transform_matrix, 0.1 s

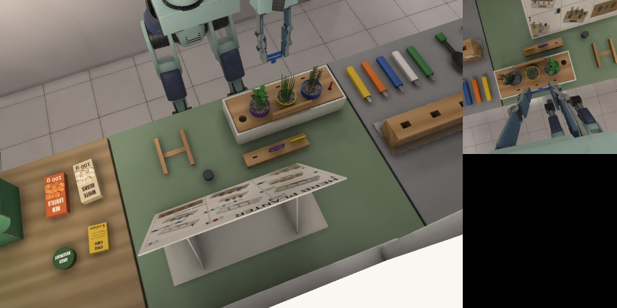R 425 133 221, 24 -3 -97, -1 -100 2, 45. Base. Camera 950 -140 891, -40 10 -91, 35 94 -5
matrix: 0.970 -0.015 0.244 0.425 -0.009 -1.000 -0.026 0.133 0.245 0.023 -0.969 0.221; gripper: 0.045
base: 0.000 0.000 0.000

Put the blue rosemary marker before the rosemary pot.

matrix: 0.970 -0.015 0.245 0.408 -0.011 -1.000 -0.017 0.176 0.245 0.014 -0.969 0.198; gripper: 0.035
